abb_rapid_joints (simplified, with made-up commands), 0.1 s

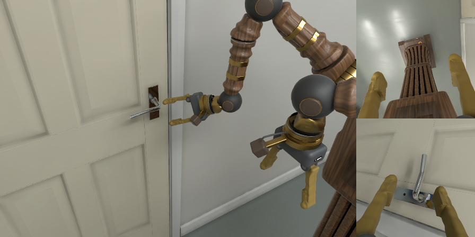R joints 142 32 -25 128 10 63 -80, 420 -567 1050, 63 -66 -41, 6 -49 87, 60. L joints 141 -9 55 76 -29 -74 59, 422 -76 1201, 0 1 -100, 0 -100 -1, 100. Torso joints 471. Camera 829 179 1701, -39 -67 -62, -87 50 1
T_ROB_R: MoveAbsJ [142.3,32.3,-25.3,127.5,9.5,62.7,-80.4], v10, fine, tool0;
T_ROB_R: g_MoveTo 59.8;
T_ROB_L: MoveAbsJ [140.9,-8.9,54.5,76.5,-28.5,-74.0,58.6], v10, fine, tool0;
T_ROB_L: g_MoveTo 100.0;
Set_torso [470.7];

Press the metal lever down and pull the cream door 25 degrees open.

T_ROB_R: MoveAbsJ [134.0,35.2,-23.5,122.5,3.2,73.8,-79.2], v400, fine, tool0;
T_ROB_L: MoveAbsJ [140.9,-8.8,54.5,76.5,-28.5,-74.1,58.5], v10, fine, tool0;
